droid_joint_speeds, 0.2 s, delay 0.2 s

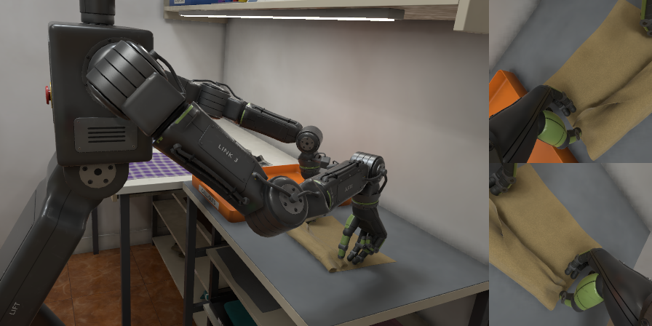R joints 46 19 -37 64 35 -88 13, 550 -207 827, -46 -9 -88, 88 12 -47, 30, tips 15 24 125, 23 70 125, 7 69 125, -10 40 65, -22 39 59. L joints 70 2 -88 42 70 -69 34, 565 24 823, -47 8 -88, -87 14 47, 29, tips 15 -25 125, 23 -68 125, 6 -69 125, -10 -40 66, -21 -39 59. Torso joints 470. Base. Camera -67 -891 1318, 41 86 -30, 91 -41 7

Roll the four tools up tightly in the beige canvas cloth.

[0.01, 0.01, 0.01, 0.03, -0.01, 0.00, 0.01, 0.68, 0.000, 0.000, 0.000, 0.000, 0.000, 0.000, 0.000, 0.000, 0.000, 0.000, 0.000, 0.000, 0.000, 0.000, 0.000, 0.02, 0.06, 0.00, 0.11, -0.02, 0.00, 0.05, 0.66, 0.000, 0.000, 0.000, 0.006, -0.006, 0.001, 0.000, 0.000, 0.000, 0.000, 0.000, 0.000, 0.000, 0.000, 0.000, 0.000, 0.000, 0.000, 0.00]
